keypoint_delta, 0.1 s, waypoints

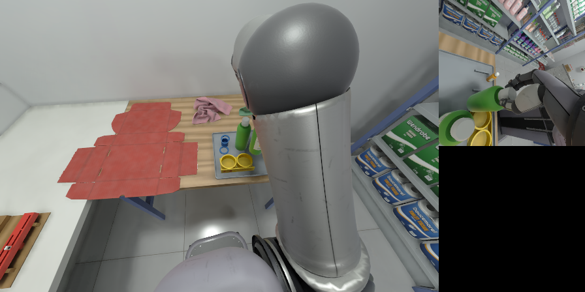R 152 353 356, 0 100 0, 82 0 -57, 20, tips 13 23 104, 20 55 105, 5 56 105, -8 36 47. Base. Camera 573, 0 81 59, 100 0 0

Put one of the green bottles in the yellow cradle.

R468500472510500491488500508t503528488i497485495m500486494r500499502 B500500500
